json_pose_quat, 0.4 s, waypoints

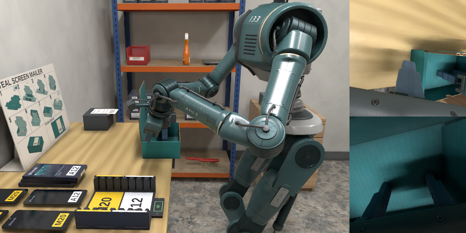R 422 -46 795, 1 0 -100, 3 -100 0, 60. L 465 170 889, 31 -43 -85, -13 -91 40, 0. Base. Camera 364 1083 1252, 1 -95 -30, -100 -2 0
{"right": {"position": [0.422, -0.046, 0.795], "rotation": [0.000, 1.000, 0.015, 0.003], "gripper": 0.060}, "left": {"position": [0.465, 0.170, 0.889], "rotation": [0.216, 0.962, -0.032, 0.166], "gripper": 0.000}, "base": [0.000, 0.000, 0.000]}

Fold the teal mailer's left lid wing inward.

{"right": {"position": [0.420, -0.048, 0.785], "rotation": [0.003, 1.000, 0.018, 0.000]}, "left": {"position": [0.501, 0.173, 0.890], "rotation": [0.314, 0.947, -0.012, 0.064]}}
